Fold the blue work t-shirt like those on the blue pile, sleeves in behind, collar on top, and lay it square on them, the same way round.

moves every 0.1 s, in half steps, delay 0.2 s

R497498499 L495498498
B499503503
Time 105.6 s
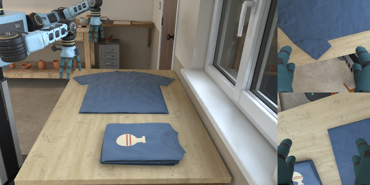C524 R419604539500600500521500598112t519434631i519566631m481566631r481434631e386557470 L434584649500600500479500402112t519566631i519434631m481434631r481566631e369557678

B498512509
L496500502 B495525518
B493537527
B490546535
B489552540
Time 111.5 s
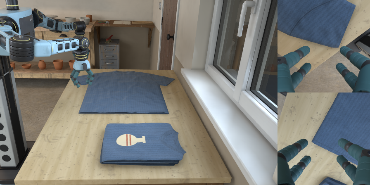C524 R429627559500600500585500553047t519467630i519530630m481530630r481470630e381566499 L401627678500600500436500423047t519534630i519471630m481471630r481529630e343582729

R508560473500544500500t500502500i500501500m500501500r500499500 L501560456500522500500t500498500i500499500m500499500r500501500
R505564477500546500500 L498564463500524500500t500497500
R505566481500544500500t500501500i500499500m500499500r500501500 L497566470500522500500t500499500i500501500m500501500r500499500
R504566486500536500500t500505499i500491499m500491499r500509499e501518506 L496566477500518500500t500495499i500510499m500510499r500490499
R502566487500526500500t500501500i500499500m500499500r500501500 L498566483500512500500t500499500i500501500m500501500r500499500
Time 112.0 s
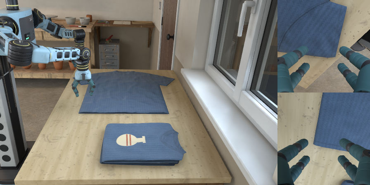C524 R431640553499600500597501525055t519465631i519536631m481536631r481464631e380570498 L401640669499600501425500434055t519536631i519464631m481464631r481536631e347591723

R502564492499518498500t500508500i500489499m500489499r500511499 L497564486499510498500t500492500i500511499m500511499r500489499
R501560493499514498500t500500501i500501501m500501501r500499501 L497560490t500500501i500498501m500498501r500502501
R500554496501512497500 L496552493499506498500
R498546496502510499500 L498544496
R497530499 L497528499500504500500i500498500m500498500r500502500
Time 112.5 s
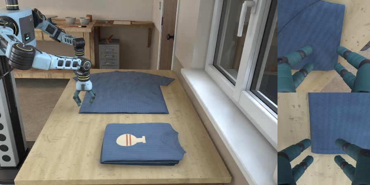C524 R432653551499600500600501508044t519469631i519530631m481530631r481470631e380574500 L401653666500600501420500441045t519531631i519470631m481470631r481530631e347596720

L497514499
hold
hold
hold
R500502500 L500504500
R500510500 L500510500499498498500
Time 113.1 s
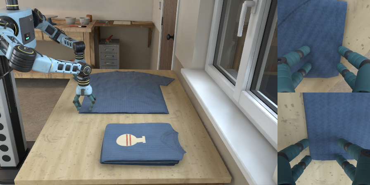C524 R432658551500600501600500504049t519467631i519533631m481533631r481468631e380577501 L400658665499600501418500442050t519533631i519467631m481467631r481533631e347598719

R501516502497500499500 L499516498
R501520502 L499520498
R502518499 L497518499
R500514500 L498514501
R499510498i500501500m500501500 L498510501
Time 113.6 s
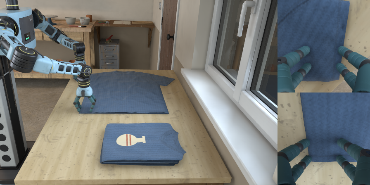C524 R432660551500600500600500504049t519467631i519533631m481533631r481468631e381578502 L401661665500600500419500442050t519533631i519467631m481467631r481533631e346599718

R499508498 L500508500
R499506498i500502500m500502500 L500506500500500500500
R499504498 L500504500
Lr500501500
hold
Rm500503500r500499499
Ri500503501 Lr500501501
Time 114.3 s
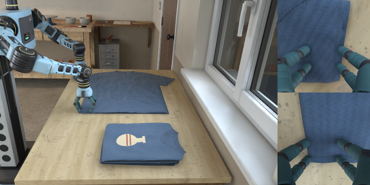C524 R432661551501600500600499504049t519467631i519532631m481532631r481467631e381578502 L401661665500600500419500442050t519533631i519467631m481467631r481533631e346599718

Rm500503501 L498502501
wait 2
Ri500501500m500501500 Li500501500m500501500r500499500
Rt500507499i500490499m500490499r500510499 Lt500492499i500512498m500512498r500488498
R499502498t500514497i500479495m500479495r500521496 L499504498t500485497i500522495m500522495r500477495
R497502499t500518495i500473492m500473492r500526493 Lt500481495i500527492m500527492r500472492
Rt500512497i500481495m500482495r500517495 Lt500488497i500518495m500518495r500482495
R496500502t500502500i500496499m500496499r500504499 Lt500498500i500504499m500504499r500496499
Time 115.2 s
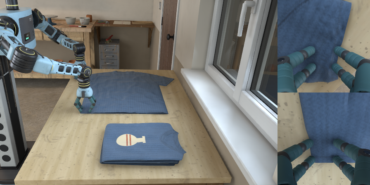C524 R433662551501600499600499504027t519477629i519520629m481521629r481479629e381578502 L401662665500600500419500442025t519522629i519481628m481481629r481519629e346599718

Rt500492503i500512504m500511504r500489504 Lt500509503i500488504m500488504r500512504
R498500501t500487503i500519505m500519505r500482505 Lt500514504i500480506m500481505r500519505
Ri500518504m500517504r500484504 L498500501t500512503i500482504m500483504r500518504
Rt500492502i500515503m500515503r500488503 Lt500510502m500487503r500513503
Rt500495501i500512502m500512502r500491502 Lt500507501i500493501m500491501r500510501
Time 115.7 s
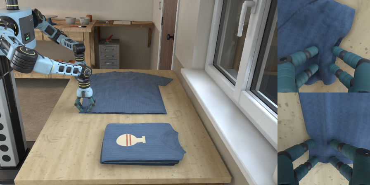C524 R432662551500600499600500504029t519475630i519521629m481521629r481479629e381578502 L401662665500600500419500442029t519524630i519479630m481479629r481521630e346599718

Ri500510502m500510502r500492502 Lt500506501m500493501r500508501
Rt500501500i500503501m500503501r500498501 Lt500501500i500500501m500498500r500502500
R499506498t500508498i500489498m500489498r500511497 Lt500492498i500511498m500512498r500488498
Rt500518495i500474492m500474492r500528491 Lt500482495i500525492m500527492r500473492
Rt500505499i500492499m500493499r500508498 Lt500474491i500536484m500537484r500463484
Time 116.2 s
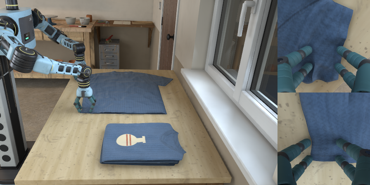C524 R432661551501600499600499504043t519470631i519530631m481530631r481470632e381578502 L401661665500600500419500442043t519530631i519472631m481470631r481529631e346599718

R497502499t500497502i500504502m500504502r500496502 Lt500482494i500525489m500526489r500474489
Rt500492503i500513504m500513504r500486504 L497502499t500493499i500508498m500511497r500489497
R497502499t500494502i500513504m500512504 Lt500498502i500501502m500505500r500494500
Ri500511503m500510503r500495501 L498504501t500500502i500498503m500502501r500497501
R500506500t500499500i500509502m500509502 L500506500i500497503m500501501r500499501
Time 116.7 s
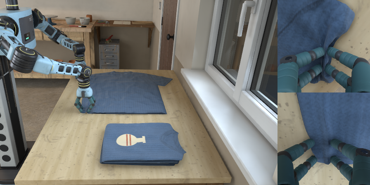C524 R432661551500600499600500504030t519475631i519521630m481522630r481477631e381578502 L401662665500600500419500442002t519512627i519494625m481491627r481509627e346599718

Rt500501499 L500506500t500501501i500497502m500500501r500500501
Ri500502501m500502501r500501500 Lt500502502i500497502m500499501r500501501
R500506500t500509498i500487497m500486497r500513497 L500504500t500504502i500495502m500497502r500504502
R500504500t500517495i500473490m500473490r500526491 Lt500508502i500490502m500491502r500510502
Rt500524491i500463482m500463482r500534483 Lt500511502i500487502m500488502r500514502
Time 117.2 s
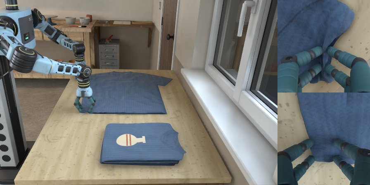C524 R432661551501600499600499504035t519474631i519526631m481526631r481475631e381578502 L401662665500600500419500442005t519512629i519490628m481489628r481509628e346599718

R497502499t500515494i500477489m500477489r500521490 Lt500511502i500488502m500488502r500514502
Rt500506499i500492498m500488496r500510497 L496504500t500510502i500489502m500489502r500513502
R497502499t500502501i500497501m500493499r500505500 Lt500508502i500491502m500491502r500510502
Rt500500502i500500502m500497500r500502501 Li500493501m500492501r500509501
R500504500t500500501i500501501m500498500r500501500 Lt500505501m500494501r500507501
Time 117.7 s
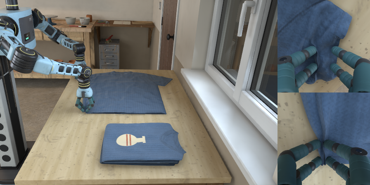C524 R432662551500600500600500504003t519488628i519507627m481510628r481490627e381579502 L401662665500600500419500442028t519522631i519478631m481478630r481522630e346599718

Rt500500501i500502502m500499501r500500501 L498504501m500495501r500505501
Rt500500501i500502502m500500501r500500501 Lt500500501i500501501m500500501r500499501
Rt500498501i500505502m500502501r500498501 Lt500498500i500503500m500503500r500496500
Rt500495501i500509502m500507502r500494501 Lt500497500i500504500r500495500
Rt500493501i500512502m500511502r500491501 Lt500493498i500509498m500509498r500491498
Rt500494501i500511502m500511502r500492501 Lt500483494i500524491m500524491r500476491
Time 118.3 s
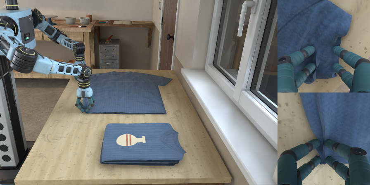C524 R432662551500600499600500504008t519485630i519510629m481511629r481487630e381579502 L401661665500600500419500442031t519524631i519476631m481476631r481525631e346599718

Rt500495501i500511502m500511502 Lt500477490i500533484m500533484r500468484
R499504498t500496500i500510502m500510502r500498500 Lt500486495i500520491m500520491r500480491
Ri500509502m500510502 L499502498t500495500i500506498m500508498r500493498
Rt500498500i500508502m500509502 Lt500498501i500502500m500503500r500497500
Rt500501500i500507502 Lt500500501i500500501m500501501r500500501
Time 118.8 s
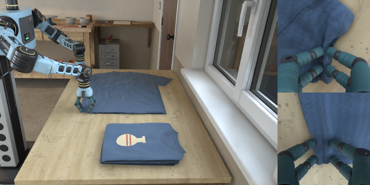C524 R432661551500600499600500504026t519478631i519520630m481519630r481478631e381579502 L401662665500600500419500442001t519510627i519493626m481492626r481509626e346599718

Rt500504499i500497500m500497500r500506499 L500504500t500501501i500499501m500499501r500501501
Rt500510497i500486496m500486496r500514496 Lt500502502i500498502m500498502r500502502
Rt500514495i500478492m500477492r500522492 Li500497502m500497502r500503502
R497504499t500510497i500484494m500483494r500514494 Li500497502r500503502
Rt500503500i500495499m500494499r500505499
R498502501t500500501i500500501m500497500r500502500 L497504499t500502501m500497501
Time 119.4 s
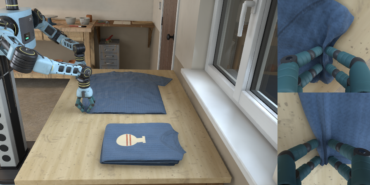C524 R433662551500600499600500504009t519486628i519511628m481512628r481490628e381579502 L401662665500600500419500442004t518510629i519490629m481490629r481511629e346599718

Rt500499501i500502502m500499501r500500501 Li500498501r500503501
Rt500499501i500502502m500500501r500500501
Rt500499501i500503502m500501501r500499501 L498504501i500498501m500498501
Rt500499501i500503502m500502502
Ri500504502r500499501 Lt500503501i500497501m500498501r500503501
Rt500499501i500505502m500503502r500498501 Lt500504501i500496501m500496501r500504501
Rt500497501i500507502m500506502r500496501 Lt500507501i500494501m500494501r500506501
Rt500496501i500508502m500508502r500494501 Lt500508501i500492501m500492501r500506501
Rt500496500i500508502m500508502r500495500 Lt500507501m500493501r500506501
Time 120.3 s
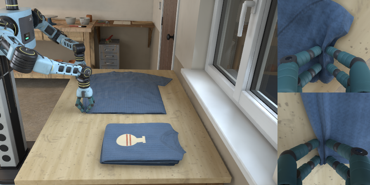C524 R432662551500600499600500504011t519485631i519512629m481512629r481486631e381579502 L401662665500600500419500442008t518512630i519488630m481488630r481514630e346599718

Rt500496500i500508502m500509502 Lt500506501i500493501m500493501r500505501
Rt500497500i500508502m500509502 Lt500505501m500494502r500505502
R500504500t500499500i500508502m500509502 Li500495501r500505502
Ri500504501m500504501r500501500 Li500497501m500497501r500503501
Rt500508497i500490497m500489497r500513496 L500504500t500491498i500514496m500513496r500487496
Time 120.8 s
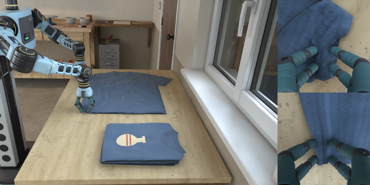C524 R432661551500600499600500504021t519480631i519517630m481517630r481481631e381579502 L401662665500600500419500442022t518519630i519481630m481481630r481518630e346599718

Rt500517494i500476490m500475490r500525489 Lt500480492i500530486m500528486r500472486
Rt500523489i500467481m500467481r500533481 Lt500473486i500539476m500538476r500462476
R497500499t500518492i500475485m500473484r500527484 Lt500482491i500526484m500527484r500474484
Rt500514494i500479489m500477488r500524487 L496500500t500486494i500520489m500522488r500479488
R497502499t500512495i500482491m500479490r500521489 L497502499t500489496i500516492m500518491r500482491
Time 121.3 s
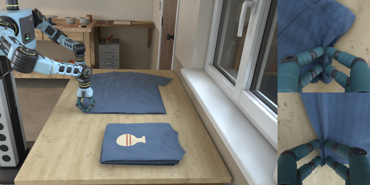C524 R433662551500600499600500504003t519488628i519508627m481509628r481489628e381579502 L401662665500600500419500442000t518510627i519494627m481491627r481508627e346599718

R497504499t500511496i500484492m500481491r500519491 L497504499t500491497i500513494m500515493r500485493
Rt500510496i500486493m500484492r500517492 Lt500494498i500510496m500511496r500489496
Rt500508497i500489495m500487494r500515493 Lt500497499i500505498m500507498r500494498
Rt500506498i500491497m500489496r500512495 Lt500499501i500502500m500504500r500497500
Rt500505499i500493498m500492497r500509497 Lt500500501i500500501m500502500r500499500
Rt500507498i500491496m500489496r500512495 Lt500499500i500502500m500503499r500497499
Rt500514494i500481490m500479490r500522489 Lt500497499i500506498m500507498r500493498
Rt500519491i500474485m500472484r500529483 Lt500496499i500508497m500508497r500492497
Rt500523487i500469478m500467477r500535476 Lt500490496i500516492m500517492r500483492
Rt500523486i500468476m500466475r500535475 Lt500483491i500526484m500527483r500473484
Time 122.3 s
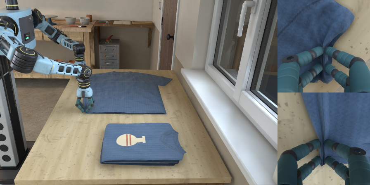C524 R433662551500600499600500504003t519488629i519508628m481509629r481489629e381579502 L401662665500600500419500442001t518509629i519492628m481491629r481508629e346599718

Rt500523486r500535475 L498504501t500478487i500532477m500533476r500467477
Lt500477486i500532476m500534475r500467476
hold
Li500533476
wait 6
R495496498 L496494500
R492486498 L493486499
R490476499 L490476499
R486470499 L486470499
R483472498502500499500 L484470500501502502500
R478476498 L479474500500502504500
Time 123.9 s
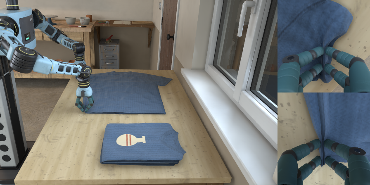C524 R432660551500600499600500504002t519489629i519507628m481509629r481490629e380578501 L400660665500600500419500442000t518509629i519493628m481491629r481507629e346599719

R474482498 L475480500499500507500
R469486497501500502500 L470484499499500510500
R460490497 L462486498499500510500
R452490497 L455488497500500512500r500467475
R446492498 L448488497500500512500
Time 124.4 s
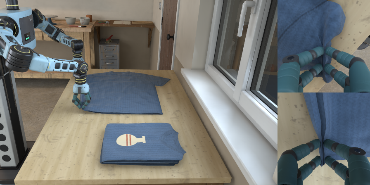C524 R428656550500600500600500504002t519489629i519507628m481509629r481490629e377576498 L396655665497600500419497442000t518509629i519493628m481491629r481507629e345597721

R441492496 L442490498501500513500
R438494495 L439492497499500514500
R436494496 L439494497499500514500
R439496497 L438494495499500514500
R439496497 L441494496499500514500
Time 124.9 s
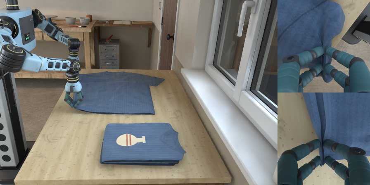C524 R417654550500600500600500504002t519489629i519507628m481509629r481490629e372574493 L385653665489599500419491442000t518509629i519493628m481492629r481508629e342594723

R441498496 L441496496499500514500
R443496497 L443496497499500514500
R445498496 L446498498500500516500
R448498497 L448498497499500514500
R451498498 L451498498501500513500
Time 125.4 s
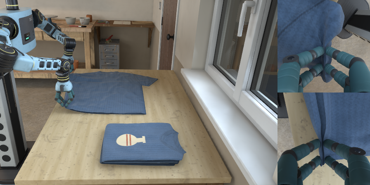C524 R405653549500600500600500504002t519489629i519507628m481509629r481490629e365573489 L373652664479598499420482442000t518509629i519493628m481492629r481508629e338592725

R452498497 L452498497500500512500
R452498497 L455498497500500512500
R455498497 L458498498500500512500
R460498497 L461498499500500512500
R465500499 L462498498499500510500i500532476
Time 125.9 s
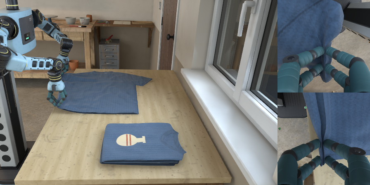C524 R395653549500600500600500504002t519489629i519507628m481509629r481490629e360572486 L363652664470595499422475442000t518509629i519493628m481492629r481508629e336590726

R468500500 L467500498499500510500
R472500499 L472500499499500507500
R481498499 L481500499
R488498500
hold
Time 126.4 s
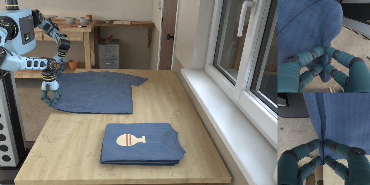C524 R387653549500600500600500504002t519489629i519507628m481509629r481490629e356571484 L356651663464593498424469442000t518509629i519493628m481492629r481508629e334589727

R497500499
hold
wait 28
R500496500 L505490502500502500500
R503494501 L512480500502506499500
R504492500499500503500 L519470501502508499500
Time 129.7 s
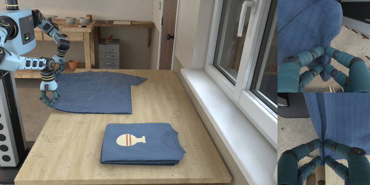C524 R386653549500600500600500504002t519489629i519507628m481509629r481490629e355571484 L355651663463593498424469442000t518509629i519493628m481492629r481508629e334588727

R507490501 L525466500501510497500
R507490501 L530464501501512497500
R509488500499500503500 L533462502501512497500
R509488500 L535460501504514498500e536508491
R512488500499498503500 L538460502504514498500e544500494
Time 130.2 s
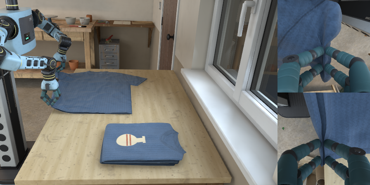C524 R388651549498600500600502504002t519489629i519507628m481509629r481490629e356571484 L359646663464593501421470446000t518509629i519493628m481492629r481508629e337590727

R513488502500498504500e514494504 L542458502504514498500e551494493
R516488500 L547458502504516498500e553490493
R518488499498500505500 L551458501502520499500e556488490
R518490499498500508500 L554458502502524499500e558486489
R521490500499500510500 L559458504500528500500e561480487
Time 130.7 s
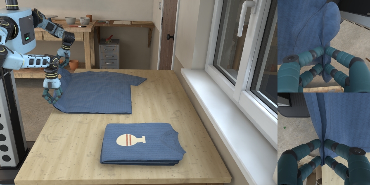C524 R390649549496600500600504505002t519489629i519507628m481509629r481489629e358570485 L367637664466594506416472454000t519509629i519493628m481492629r481508629e345590725

R523490501501500513500 L564456504499532498500e564472487
R526490502499500514500 L568458503499536498500e566464487
R528490501499500514500 L571460504500536500500e565460485
R528490501499500514500i500468477 L573468503498538501500e561458482
R528494501499500514500 L575476504498538501500e557456482
